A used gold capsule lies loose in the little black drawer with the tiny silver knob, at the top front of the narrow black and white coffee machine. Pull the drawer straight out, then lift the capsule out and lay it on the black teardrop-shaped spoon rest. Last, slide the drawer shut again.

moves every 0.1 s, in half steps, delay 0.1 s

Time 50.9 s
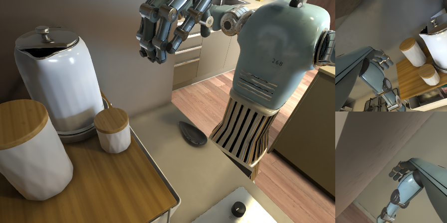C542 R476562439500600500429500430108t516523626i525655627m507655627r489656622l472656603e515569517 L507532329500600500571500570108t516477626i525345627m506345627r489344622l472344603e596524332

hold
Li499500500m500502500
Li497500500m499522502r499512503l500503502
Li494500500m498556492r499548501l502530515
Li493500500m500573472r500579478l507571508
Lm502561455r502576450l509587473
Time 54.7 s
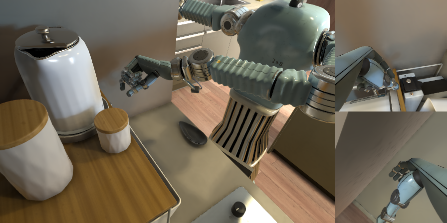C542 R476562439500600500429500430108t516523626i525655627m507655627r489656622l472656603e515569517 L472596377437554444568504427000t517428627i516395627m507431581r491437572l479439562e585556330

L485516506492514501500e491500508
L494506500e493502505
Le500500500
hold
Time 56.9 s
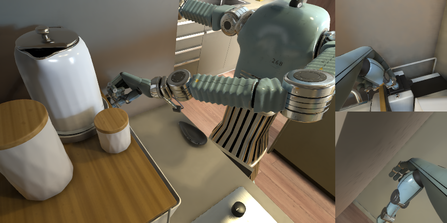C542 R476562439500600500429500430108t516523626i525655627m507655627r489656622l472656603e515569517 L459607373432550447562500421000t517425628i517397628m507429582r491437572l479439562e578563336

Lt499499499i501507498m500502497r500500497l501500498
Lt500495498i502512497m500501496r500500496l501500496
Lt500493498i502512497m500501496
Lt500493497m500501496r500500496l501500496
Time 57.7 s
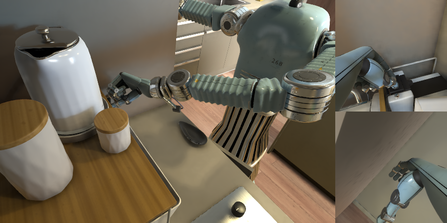C542 R476562439500600500429500430108t516523626i525655627m507655627r489656622l472656603e515569517 L459607373432550447562500421000t517424626i517400627m507430577r491438564l479439556e578563336

L504498501m500501496l500500497
L515498507m500501496r500499497l500499497
L525498513
L530498517m500500496r500499498l500499498
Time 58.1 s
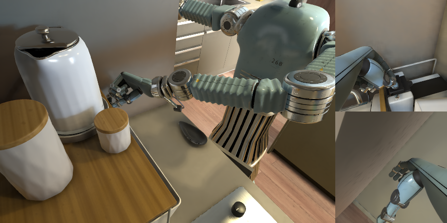C542 R476562439500600500429500430108t516523626i525655627m507655627r489656622l472656603e515569517 L461607374432550447562500421000t517425626i517400627m507430574r491438560l478438553e578563335

L528498516
L528498516m500500496r499498498
L528498516
L528498516m500500497l501500499
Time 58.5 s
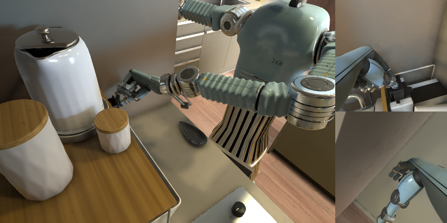C542 R476562439500600500429500430108t516523626i525655627m507655627r489656622l472656603e515569517 L467607379432550447562500421000t517425626i517400627m507430570r490436558l478437551e582565332

L525498513
L515498507t500492497m501501497r500499499
hold
hold
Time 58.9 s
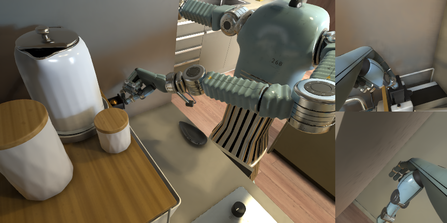C542 R476562439500600500429500430108t516523626i525655627m507655627r489656622l472656603e515569517 L470607381432550446562500421000t517425626i517400627m507430568r490436557l478437551e583566331

hold
Lt500496498i501507498m500501499
L509498502t500499500i500501500m499500500
Lt500503500i500498500m499500500
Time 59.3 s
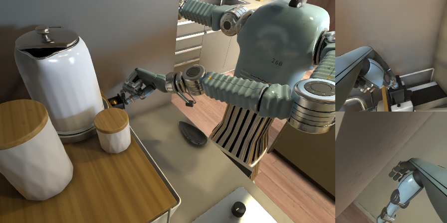C542 R476562439500600500429500430108t516523626i525655627m507655627r489656622l472656603e515569517 L470607381432550446562500421000t517425626i517400628m507430568r490436557l478437551e583566331

L510496503501498498500t500504501i500496500m501500500
L521484510505494494500t500504501m501500500
L530470514512490492500t500499500i500501500e504464495
L522474511519484495500t500504502i500489500m500501504r500501505l501501504e503492497
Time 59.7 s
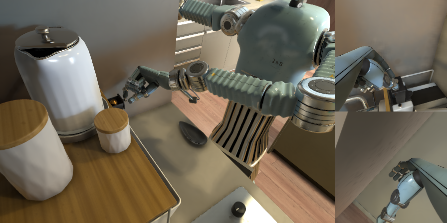C542 R476562439500600500429500430108t516523626i525655627m507655627r489656622l472656603e515569517 L475603382436554446565502424000t517429627i517396628m508430568r490436557l478437551e584562330

L509488505526478501500t499520501i499477499m499500507
L502496501527476505500t499532500i499466499m499501510r500501509l501502508
L499494502526474506500t500531501i500463499m500500509r500500505l500500505
L502494501526474506500t500529499i500476500l500499504
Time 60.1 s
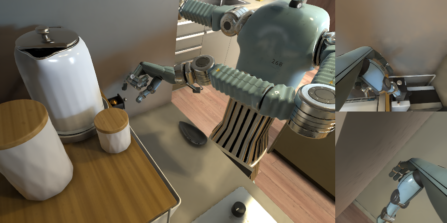C542 R476562439500600500429500430108t516523626i525655627m507655627r489656622l472656603e515569517 L476602383444564447577517439043t516456628i516361628m507431578r491437565l479439558e584572331

L502494501526474506500t500521498i501484499m500500503r500500503l501500502
L500496500525474508500i500493500l501500502
L502496501525474508500r500500503l501500502
L502494501526474506500t500503499r500500503l501500502
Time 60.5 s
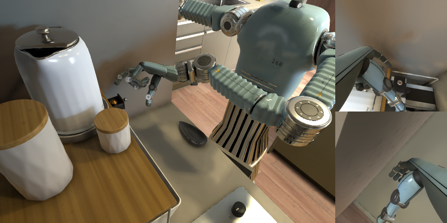C542 R476562439500600500429500430108t516523626i525655627m507655627r489656622l472656603e515569517 L476601383451572450586531460072t516477627i516345627m507431581r491437568l479439561e583583335

L500494500526474506500
L501496498526474506500t500501500r500500502
L501496498526474506500l501500501e490528528
L502494501526474506500t500499500
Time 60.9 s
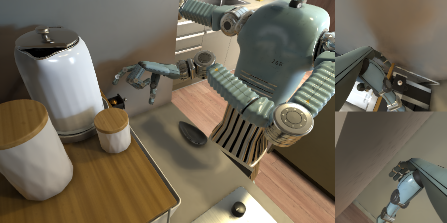C542 R476562439500600500429500430108t516523626i525655627m507655627r489656622l472656603e515569517 L477601384457580457590540485073t516478627i516345628m507431581r491437571l479439562e581591341

L502494501525474505500
L503496500525474505500
L501494498526474506500
L501496498526474506500
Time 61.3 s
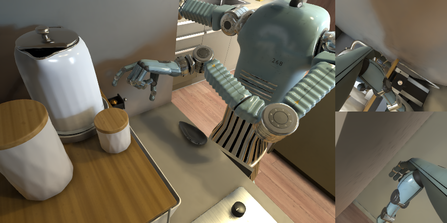C542 R476562439500600500429500430108t516523626i525655627m507655627r489656622l472656603e515569517 L477600384462586466589544511072t516477626i516345628m507431581r491437571l480439563e578597348

L503496500526474506500
L503496500523476507500
L501496498523476507500
L501496498520480504500
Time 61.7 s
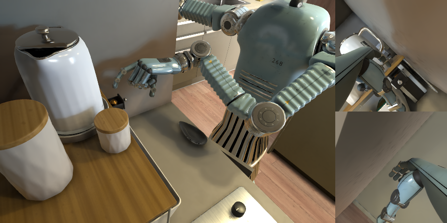C542 R476562439500600500429500430108t516523626i525655627m507655627r489656622l472656603e515569517 L477599384463589475584544533072t516477626i516345628m507431581r491437571l480439563e576600354

L503498500513486503500
hold
L500498500502498501500
L500498500500500500500
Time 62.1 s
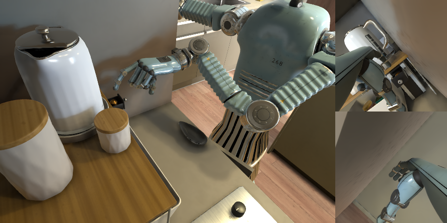C542 R476562439500600500429500430108t516523626i525655627m507655627r489656622l472656603e515569517 L478599384463591479579542544072t516477626i516345628m507431581r491437571l480439563e574602359

Le497494495
hold
hold
hold
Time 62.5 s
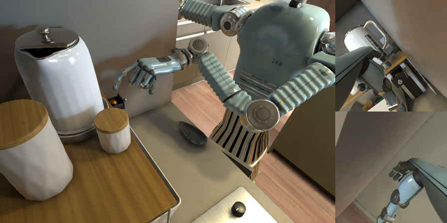C542 R476562439500600500429500430108t516523626i525655627m507655627r489656622l472656603e515569517 L478599384463591479579542544072t516477626i516345628m507431581r491437571l480439563e574601359

Li502500500m500499505
Li505500500m499491522
Li507500500m498455544
Li507500500m499429541
Lm501427522
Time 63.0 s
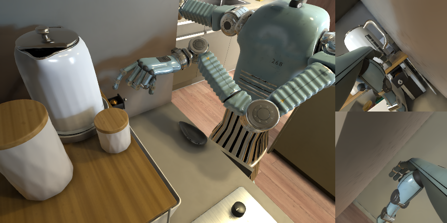C542 R476562439500600500429500430108t516523626i525655627m507655627r489656622l472656603e515569517 L478599384463591479579542544084t516477626i522345628m505408617r491437571l480439563e574601359

hold
Lm501479497
hold
hold
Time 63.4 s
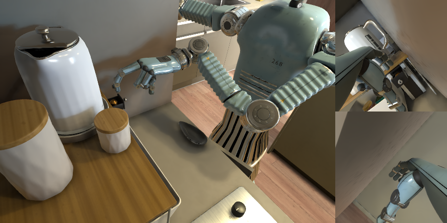C542 R476562439500600500429500430108t516523626i525655627m507655627r489656622l472656603e515569517 L478599384463591479579542544108t516477627i525345628m507347628r491437571l480439563e574601359

hold
L495514496499500504500
L491530492496500507500
L489534488496500507500
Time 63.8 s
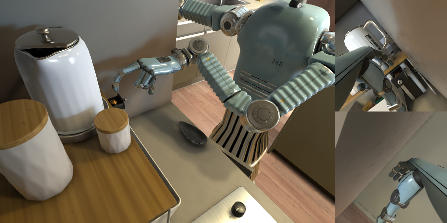C542 R476562439500600500429500430108t516523626i525655627m507655627r489656622l472656603e515569517 L477600384462590479579543544108t516477626i525345628m507345627r491437571l480439563e574602358

L488528487496500507500
L486526488496500507500
L486524491498500506500
L491518492
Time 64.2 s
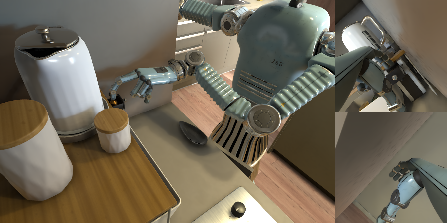C542 R476562439500600500429500430108t516523626i525655627m507655627r489656622l472656603e515569517 L473607381457587476576549542108t516477626i525345628m507345627r491437571l480439563e577606358

L494514495
L495512496
L498510499
L504504501
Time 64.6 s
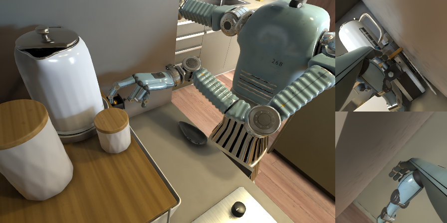C542 R476562439500600500429500430108t516523626i525655627m507655627r489656622l472656603e515569517 L472610380456587476576550542108t516477626i525345628m507345627r491437571l480439563e577606359

L506502502
L503502500i501500500
L497504497
L494506495
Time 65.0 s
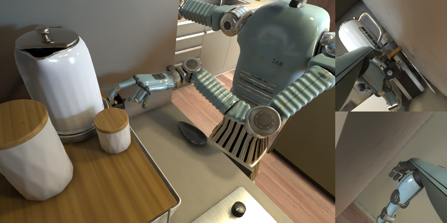C542 R476562439500600500429500430108t516523626i525655627m507655627r489656622l472656603e515569517 L472611381456587476576550542108t516477626i525344627m506344627r491437571l480439563e578607359

L495508496i500501500m501501500e498494496
L498506499500500497500e498494496
L500504497501500496500e498496499
L500502500504500493500
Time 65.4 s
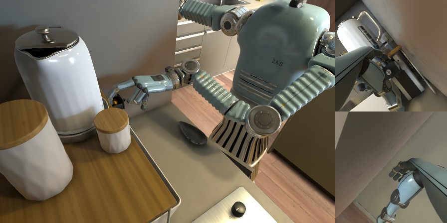C542 R476562439500600500429500430108t516523626i525655627m507655627r489656622l472656603e515569517 L471612380457587476576550542108t516477626i526344627m507344627r491437571l480439563e577606358

L502500501506500490500i499501500
L504494501509500486500m500502501
L506486502511500481500
L507476504513500475500i499502501m500503502
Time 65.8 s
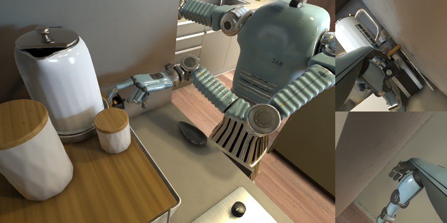C542 R476562439500600500429500430108t516523626i525655627m507655627r489656622l472656603e515569517 L472611380463591480579542544108t516477626i526344627m507343626r491437571l480439563e576604359

L509470505515500473500
L508470506514500478500
L508476506509500486500
L509488505500500500500
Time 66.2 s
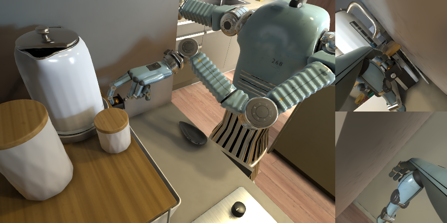C542 R476562439500600500429500430108t516523626i525655627m507655627r489656622l472656603e515569517 L474606382479597488585524547108t516477626i525345627m507345628r491437571l480439563e572599360

L510498506494500510500
L510506506491500516500i500502501m501503501
L508510506491502516500
L505510504
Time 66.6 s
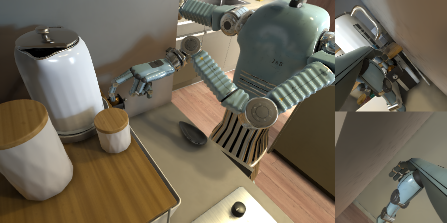C542 R476562439500600500429500430108t516523626i525655627m507655627r489656622l472656603e515569517 L475605382474595486583530547108t516477626i526344627m507343627r491437571l480439563e573600360

L503506503497500503500i499503501m501505500
hold
Lm500506501
Li499504501
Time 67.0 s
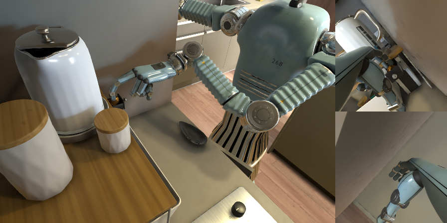C542 R476562439500600500429500430108t516523626i525655627m507655627r489656622l472656603e515569517 L475606382469594483582535546108t516477626i526344627m507343627r491437571l480439563e574602359

L503504503
L500508503497500503500i499504502e504500495
L500512503495500509500m501506502
L503514500494500510500
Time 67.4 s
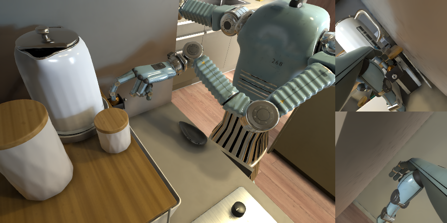C542 R476562439500600500429500430108t516523626i525655627m507655627r489656622l472656603e515569517 L475606383467593481581537545108t516477626i525345628m507345627r491437571l480439563e575602359

L503516497494500510500
Li500502501
hold
L502506501
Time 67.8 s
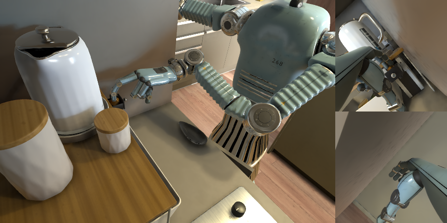C542 R476562439500600500429500430108t516523626i525655627m507655627r489656622l472656603e515569517 L475607382461590478578545544108t516477626i525345628m507345627r491437571l480439563e576604358

L502504501
L502504501501502498500
Li500502500
hold
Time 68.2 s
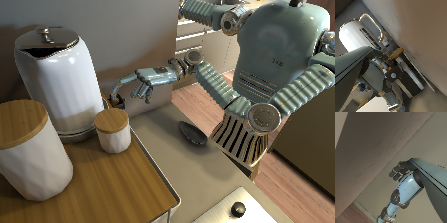C542 R476562439500600500429500430108t516523626i525655627m507655627r489656622l472656603e515569517 L475607382461590478578544543108t516477626i526345628m507345627r491437571l480439563e576604358

Lm501504501
L502504501500500500500
L503506503497500503500
L505508504498500506500i499501501
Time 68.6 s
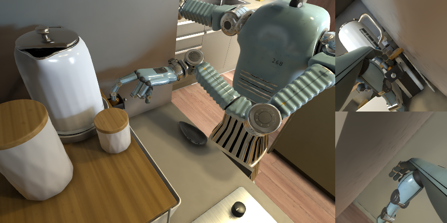C542 R476562439500600500429500430108t516523626i525655627m507655627r489656622l472656603e515569517 L475607382461589478578545543108t516477626i526346627m507345627r491437571l480439563e577604358

L506508502499500504500m500504501
Lm500504501
hold
hold
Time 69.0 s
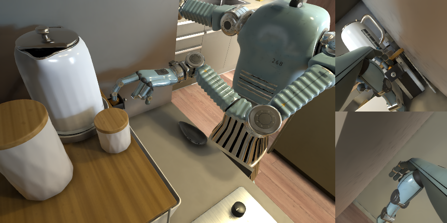C542 R476562439500600500429500430108t516523626i525655627m507655627r489656622l472656603e515569517 L475608382458588477577548543108t516477626i526344627m507345627r491437571l480439563e577605358

L502508501497500503500
L503510503495500509500
L503510503495502509500i499503501
hold
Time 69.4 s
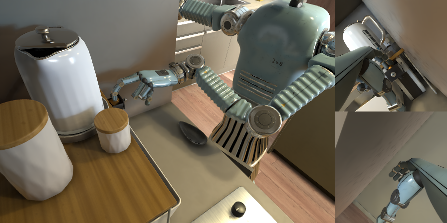C542 R476562439500600500429500430108t516523626i525655627m507655627r489656622l472656603e515569517 L475609382454585474574552542108t516477626i526344627m507345627r491437571l480439563e579607358

L499502502503500497500
L496496499504500493500
L493494496505500491500i500503501
L492496494505500491500
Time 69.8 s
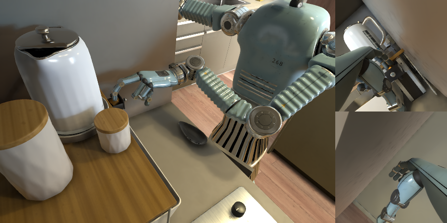C542 R476562439500600500429500430108t516523626i525655627m507655627r489656622l472656603e515569517 L474608382456586475575551542108t516477626i525346628m507346627r491437571l480439563e577606358

L492498494505502491500m501501501
L494498495
L500492497504500495500
L504482501504500495500m501501501
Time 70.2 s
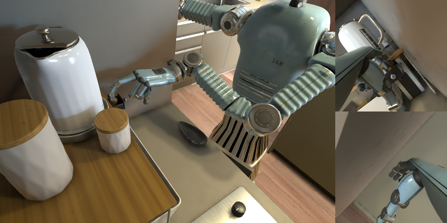C542 R476562439500600500429500430108t516523626i525655627m507655627r489656622l472656603e515569517 L473607381460589478578546543108t516477626i526346628m507346628r491437571l480439563e576604358

L510472506506500490500
L515466510509500484500i500498499m500498499e480472502
L518466513509500484500m499498499
L518472513506500487500m499498499
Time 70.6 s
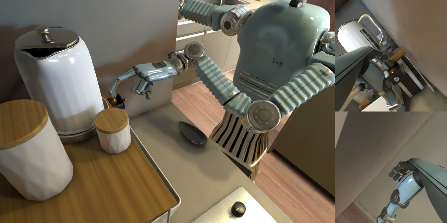C542 R476562439500600500429500430108t516523626i525655627m507655627r489656622l472656603e515569517 L476601383468593483582536545108t516477626i525346628m508346628r491437571l480439563e573599358

L512482507504500493500i500499500
hold
hold
hold
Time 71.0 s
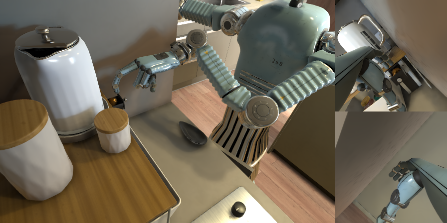C542 R476562439500600500429500430108t516523626i525655627m507655627r489656622l472656603e515569517 L478599385473595485583531546108t516477626i526345627m507345627r491437571l480439563e572598359

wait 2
Li499500500m499508501
Li496500500m498535499
Li493500500m499571479
Li492500500m501571461
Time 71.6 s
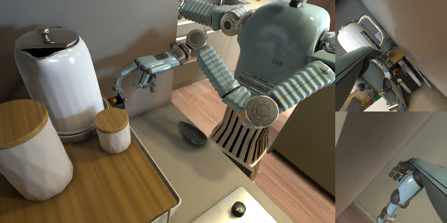C542 R476562439500600500429500430108t516523626i525655627m507655627r489656622l472656603e515569517 L478599384473595485583531546096t516477626i522344627m504383625r491437571l480439563e572598359

Lm503547458
Lm502518474
Lm500505490
Lm500502496
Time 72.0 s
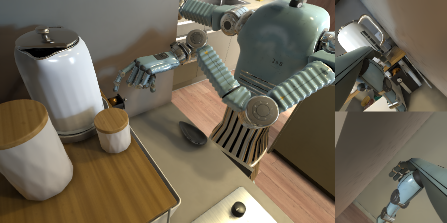C542 R476562439500600500429500430108t516523626i525655627m507655627r489656622l472656603e515569517 L478599384473595485583531546073t516477627i516345627m507430584r491437571l480439563e572598359

Lt500497501i500505500
L500498500496506499500t500489500i500512500
L497498497491514498500t500489500i500512500
L495496496487524497500i500512500
